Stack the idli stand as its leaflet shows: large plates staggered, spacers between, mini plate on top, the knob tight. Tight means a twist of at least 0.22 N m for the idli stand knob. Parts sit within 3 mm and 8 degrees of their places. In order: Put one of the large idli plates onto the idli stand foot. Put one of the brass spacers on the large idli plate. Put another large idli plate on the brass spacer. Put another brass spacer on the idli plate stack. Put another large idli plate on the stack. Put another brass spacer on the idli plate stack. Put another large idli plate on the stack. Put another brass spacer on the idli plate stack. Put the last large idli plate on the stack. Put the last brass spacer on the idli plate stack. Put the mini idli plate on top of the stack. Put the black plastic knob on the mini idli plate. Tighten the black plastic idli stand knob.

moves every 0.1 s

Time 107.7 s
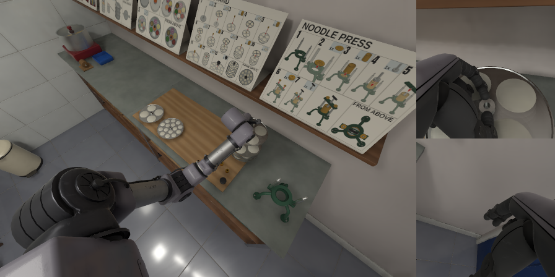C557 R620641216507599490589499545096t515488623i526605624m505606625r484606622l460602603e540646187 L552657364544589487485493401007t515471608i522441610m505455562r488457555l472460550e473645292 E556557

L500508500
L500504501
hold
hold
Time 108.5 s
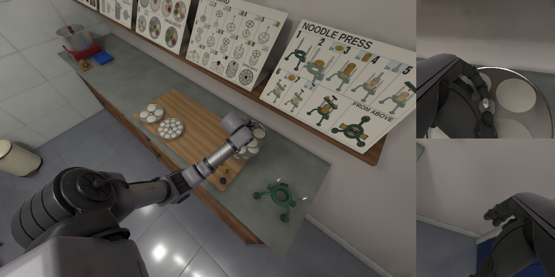C557 R620641216507599490589499545096t515488623i526605624m505606625r484606622l460602603e540646187 L552662364544589488485493401007t515471608i522441610m505455562r488457555l472460550e471645291 E556557

L500534500
L500534500
L500527500
L500517500
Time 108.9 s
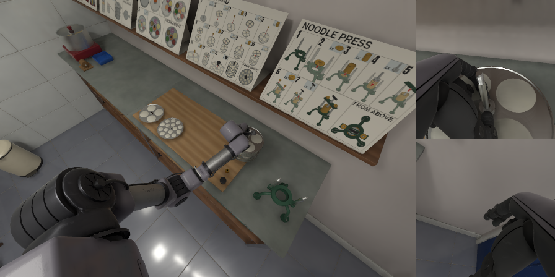C557 R620641216507599489589499545096t515488623i526605624m505606625r484606622l460602603e540646187 L552676364544589487485493401007t515471608i522441610m505455562r488457555l472460550e470647289 E556557

L500510500t502494498i499506497
L500504500t501498499i500502499
Lt500501500i500499500
hold
Lt500501500i500499500
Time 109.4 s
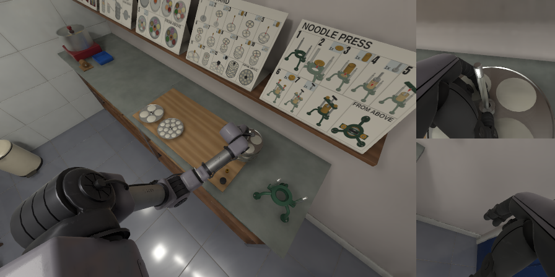C557 R620641216507599490589499545096t515488623i526605624m505606625r484606622l460602603e540646187 L552678364544589488485494401009t516472608i522439610m505455562r488457555l472460550e469647289 E556557

Lt500501500
Lt500503500i500497500
Lt500507501i501492499m500501503r500501503l500501502
Lt500505500i501493499m500501507r500502506l501502505
Lt500501500i500496500m500501509r500503507l501502506
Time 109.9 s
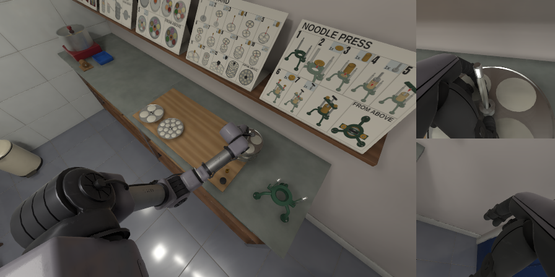C557 R620641216507599490589499545096t515488623i526605624m505606625r484606622l460602603e540646187 L552678364544589488485493401017t515477609i523434610m505456564r488458557l472460552e469647289 E556557

Lr500501506l500502505
Lt500498500m500500504r500500504l500501504
Lt500498500m500500503r500500503
hold
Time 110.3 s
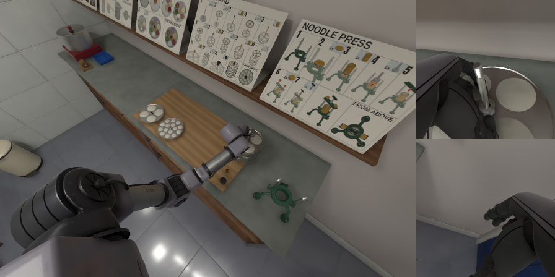C557 R620641216507599490589499545096t515488623i526605624m505606625r484606622l460602603e540646187 L552678364544589488485493401016t516476608i523432610m505457574r489460566l473463559e469647289 E556557

Lr500500501
Lt500502500i500498500
L500497500t500504500i500497500
L499494500t500503500
L496492502
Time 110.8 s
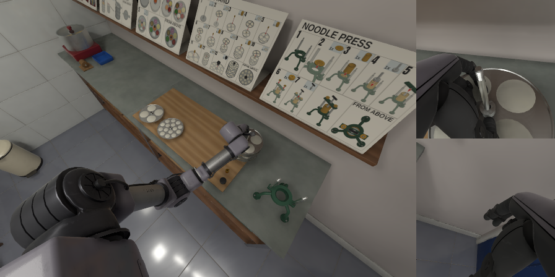C557 R620641216507599490589499545096t515488623i526605624m505606625r484606622l460602603e540646187 L552676364544589488485494401020t515478608i523429610m505457574r489460566l473463559e469647289 E556557

L490494504t500498500i500502500
L479493505t500497499i500503499
L467493504t500499500i500501500
L460496497t500498499i500502499
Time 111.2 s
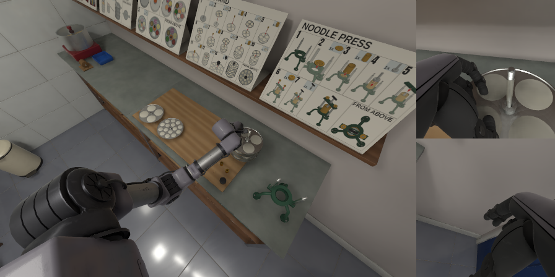C557 R620641216507599490589499545096t515488623i526605624m505606625r484606622l460602603e540646187 L542673366544589488485494401017t516477608i523431609m505457574r489460566l473463559e461648291 E556557

L460500488499501500500t501496499i500504498m500500498r500500498l500499498
L460504477t500501500i500501500m500499500r500499500l500500501
L459507470500502500500t500501501i500498501r500500501l500500501
L462515469m500500501r500500501
